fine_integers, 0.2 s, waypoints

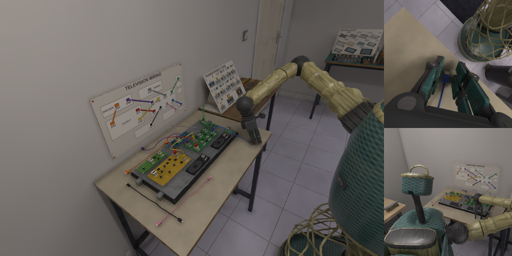R 448 -374 33, -36 0 -93, -2 100 0, 27. Base. Camera 584 549 718, 20 -81 -55, -98 -20 -7
44768,-37360,3278,323,-27744,10,2703,0,0,0

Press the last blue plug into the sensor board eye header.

44631,-37355,3266,424,-27720,144,1005,0,2,-1
